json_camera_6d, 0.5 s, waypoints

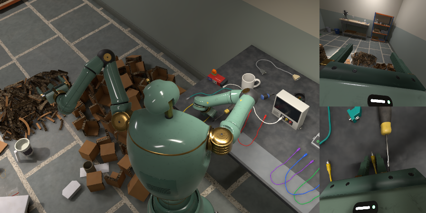R 324 41 1999, 47 28 84, 65 54 -54, 21. L -560 -116 1653, -61 -52 60, 79 -51 35, 110. Base. Camera 2421, -11 -63 -77
{"right": {"position": [0.324, 0.041, 1.999], "rotation": [0.602, -0.796, -0.070, 0.648, 0.538, -0.540], "gripper": 0.021}, "left": {"position": [-0.560, -0.116, 1.653], "rotation": [-0.125, -0.686, -0.717, 0.786, -0.509, 0.350], "gripper": 0.110}, "base": [0.000, 0.000, 0.000]}

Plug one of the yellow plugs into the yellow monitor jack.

{"right": {"position": [0.325, 0.043, 2.002], "rotation": [0.602, -0.795, -0.070, 0.649, 0.538, -0.538], "gripper": 0.000}, "left": {"position": [-0.560, -0.115, 1.653], "rotation": [-0.125, -0.685, -0.717, 0.786, -0.509, 0.350], "gripper": 0.110}, "base": [0.000, 0.000, 0.000]}
